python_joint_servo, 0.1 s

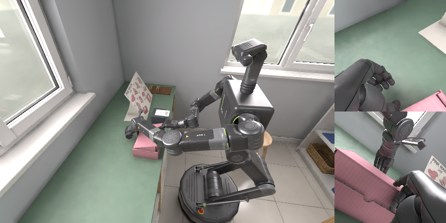R joints 34 23 -73 123 -25 -94 73, 420 -38 837, 45 -2 -89, 89 -5 45, 67, tips 7 -6 124, 12 105 124, 4 46 122, -13 55 122, -28 57 109. L joints 74 3 -86 44 68 -46 50, 635 -46 784, -19 -33 -93, -98 6 18, 30, tips 15 -25 124, 21 -70 125, 4 -70 125, -13 -71 122, -28 -72 109. Torso joints 275. Base. Camera 320 717 1611, 9 -79 -61, -99 -13 3
right.servo_j([0.597, 0.400, -1.269, 2.147, -0.444, -1.643, 1.277])
right.gripper.move(0.067)
right.move_thumb(0.007, -0.006, 0.124)
right.move_index(0.012, 0.105, 0.124)
right.move_middle(0.004, 0.046, 0.122)
right.move_ring(-0.013, 0.055, 0.122)
right.move_little(-0.028, 0.057, 0.109)
left.servo_j([1.287, 0.058, -1.502, 0.776, 1.195, -0.808, 0.866])
left.gripper.move(0.030)
left.move_thumb(0.015, -0.025, 0.124)
left.move_index(0.021, -0.070, 0.125)
left.move_middle(0.004, -0.070, 0.125)
left.move_ring(-0.013, -0.071, 0.122)
left.move_little(-0.028, -0.072, 0.109)
torso.move(0.275)
base.move(0.000, 0.000, 0.000)

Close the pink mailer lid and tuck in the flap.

right.servo_j([0.616, 0.370, -1.164, 2.149, -0.213, -1.705, 1.195])
right.gripper.move(0.063)
right.move_index(0.015, 0.098, 0.126)
right.move_middle(0.004, 0.046, 0.123)
right.move_ring(-0.015, 0.059, 0.124)
left.servo_j([1.286, 0.062, -1.506, 0.788, 1.186, -0.805, 0.879])
left.gripper.move(0.037)
left.move_thumb(0.015, -0.019, 0.125)
